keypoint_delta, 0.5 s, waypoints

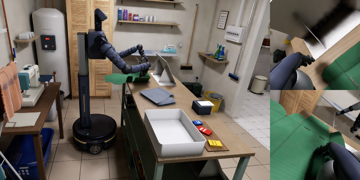R 121 755 2097, -12 99 3, -13 -5 99, 96, tips 16 -16 122, 21 104 125, 6 103 124, -12 107 121, -28 105 102. L 151 660 2326, -20 98 -2, -97 -20 -12, 96, tips 15 12 123, 21 -106 124, 4 -106 126, -13 -107 122, -28 -104 102. Base. Camera 769, 3 40 92, 100 -7 0

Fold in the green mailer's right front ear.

R502525498494497494494501494t497509503i500502500m494508502r500499500l500500500 L508504502498500500498501500t500500500m500500500 B500500500
